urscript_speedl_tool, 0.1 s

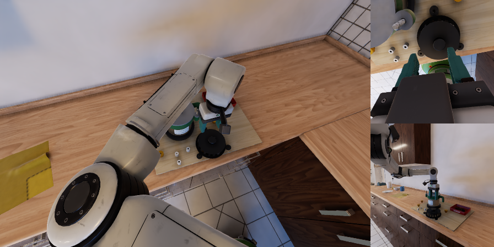R 95 449 262, 0 100 0, 96 0 29, 56. Base. Head -14 59. Camera 601, 0 86 52, 100 0 0

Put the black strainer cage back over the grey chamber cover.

speedl(in_tool([-0.044, 0.035, 0.178, 0.00, 0.00, 0.00]), a=5)
rq_move(103)
set_base([0.000, 0.000, 0.00])
set_head([0.00, 0.00])
